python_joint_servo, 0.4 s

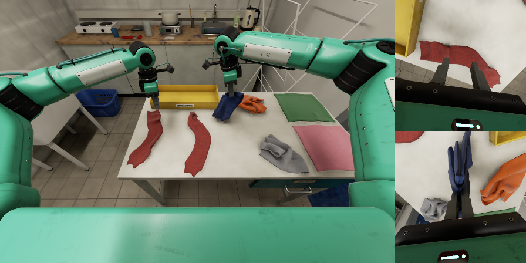R joints 102 26 -99 85 -86 101 -27, 644 -155 1060, -2 -26 -97, 100 -9 0, 7. L joints 91 39 -87 96 92 -94 -18, 617 189 1023, -1 0 -100, -97 -26 1, 42. Torso joints 642. Base. Head 0 52. Camera 132 1 1426, 62 0 -79, 0 -100 0
right.servo_j([1.782, 0.454, -1.723, 1.491, -1.502, 1.755, -0.475])
right.gripper.move(0.007)
left.servo_j([1.591, 0.681, -1.514, 1.669, 1.598, -1.638, -0.321])
left.gripper.move(0.042)
torso.move(0.642)
base.move(0.000, 0.000, 0.000)
head.move(-0.001, 0.901)

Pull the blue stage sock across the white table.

right.servo_j([1.784, 0.453, -1.723, 1.488, -1.505, 1.755, -0.477])
right.gripper.move(0.005)
head.move(0.000, 0.901)
